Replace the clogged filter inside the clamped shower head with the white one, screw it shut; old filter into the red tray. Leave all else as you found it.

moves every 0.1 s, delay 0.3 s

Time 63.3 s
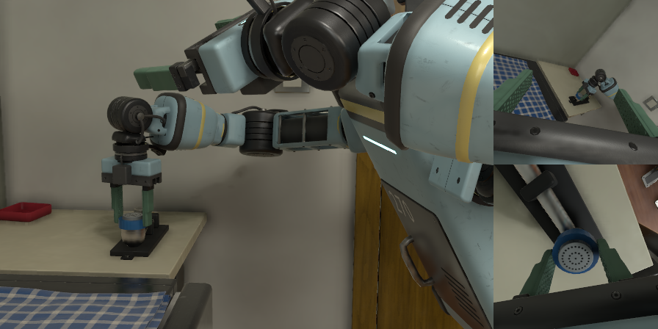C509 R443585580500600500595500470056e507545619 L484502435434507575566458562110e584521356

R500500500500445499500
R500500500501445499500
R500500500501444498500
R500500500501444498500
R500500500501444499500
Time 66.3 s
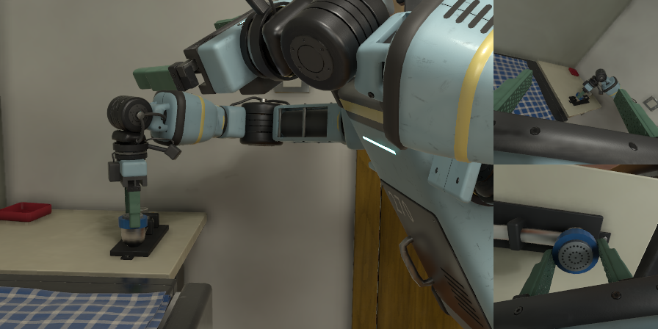C509 R443584580500600499529499404056e507540621 L484502435434507575566458562110e584521356

R500504500501530500500e500499500
R500501500500542500500e501498501
R501500500500550501500
R501500500500554501500
R500500500500555500500
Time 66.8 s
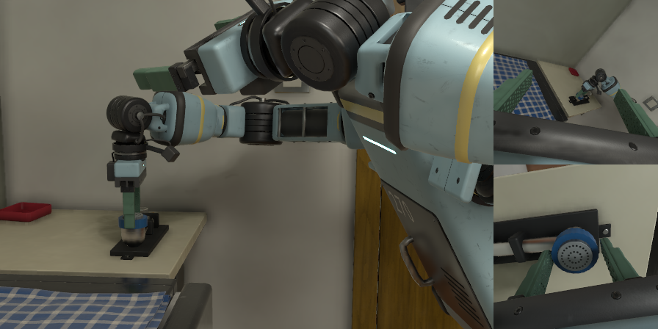C509 R443584580500600500496500400064e507540620 L484502435434507575566458562110e583521356

R500501500500556500500
R500501500500554501500
R500500500500555501500
R500499500500555501500e501498501
R500500500500554501500
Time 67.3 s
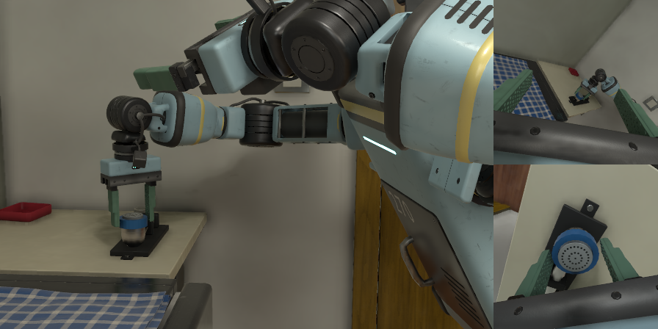C509 R443585580500600500413500451064e507541620 L484502435434507575566458562110e584521356

R500500500500554501500
R500500500500554500500
R500500500500555500500
R500500500500555501500
R500500500500555501500
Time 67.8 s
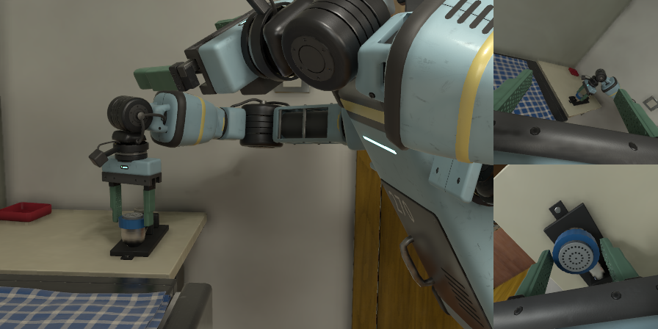C509 R443584580500600500413500549064e507541620 L484502435434507575566458562110e584521356

R500500500500554501500
R500500500500554500500e500499500
R500500500500555500500
R500500500500555501500
R500500500500555501500
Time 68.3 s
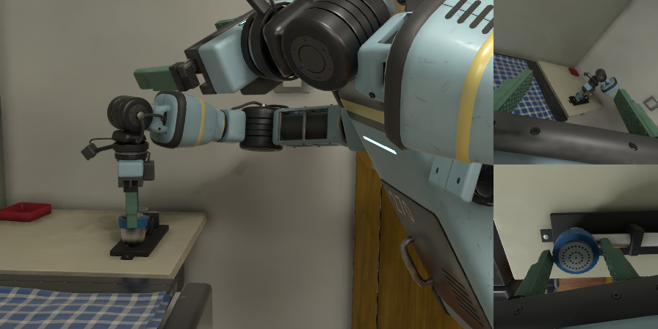C509 R443584580500600500507500600064e507543620 L484502435434507575566458562110e584521356

R501500500500555500500
R500500500500555500500
R500500500501555500500
R500500500501554500500e500499500
R500500499500553501500
